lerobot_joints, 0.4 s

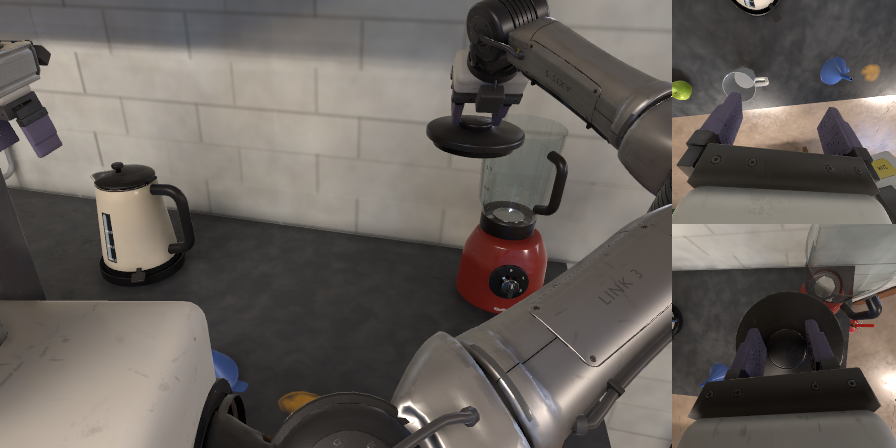R joints 123 62 -102 88 -93 76 31, 606 -441 1316, 59 -4 -81, -8 -100 0, 50. L joints 107 44 -84 89 -76 96 21, 567 238 1278, 13 -18 -98, -46 -88 10, 94. Torso joints 391. Base. Camera -153 -225 1550, 87 0 -50, 0 -100 0
{"right_j1.pos": 122.6, "right_j2.pos": 61.5, "right_j3.pos": -102.4, "right_j4.pos": 88.3, "right_j5.pos": -93.4, "right_j6.pos": 75.8, "right_j7.pos": 31.2, "right_grip.pos": 53, "left_j1.pos": 107.3, "left_j2.pos": 44.4, "left_j3.pos": -83.9, "left_j4.pos": 89.2, "left_j5.pos": -75.8, "left_j6.pos": 95.7, "left_j7.pos": 21.1, "left_grip.pos": 100, "t1.pos": 391.5, "forward.pos": 0.0, "left.pos": 0.0, "turn_left.pos": 0.0}

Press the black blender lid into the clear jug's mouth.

{"right_j1.pos": 118.0, "right_j2.pos": 53.9, "right_j3.pos": -101.0, "right_j4.pos": 64.4, "right_j5.pos": -91.4, "right_j6.pos": 72.9, "right_j7.pos": 17.7, "right_grip.pos": 43, "left_j1.pos": 107.3, "left_j2.pos": 44.4, "left_j3.pos": -83.9, "left_j4.pos": 89.2, "left_j5.pos": -75.8, "left_j6.pos": 95.7, "left_j7.pos": 21.1, "left_grip.pos": 100, "t1.pos": 391.5, "forward.pos": -0.2, "left.pos": 0.1, "turn_left.pos": 0.0}
